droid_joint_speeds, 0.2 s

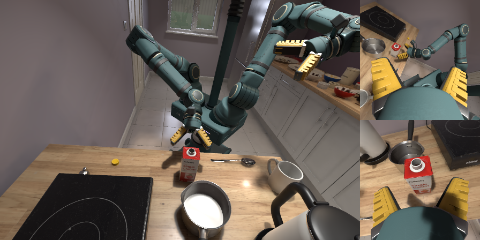R joints -1 56 49 128 37 -54 108, 455 193 107, 64 57 -52, 66 -75 0, 87. L joints 34 -38 -14 121 41 88 103, 239 314 409, 61 -65 -45, -56 -76 33, 87. Torso joints 102. Camera 807 422 511, -63 -52 -58, -69 72 10

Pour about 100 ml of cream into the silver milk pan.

[0.10, 0.62, -0.23, -0.10, -1.22, -0.46, 0.35, 0.08, 0.00, 0.00, 0.00, 0.00, 0.00, 0.00, 0.00, 0.00, 0.000]
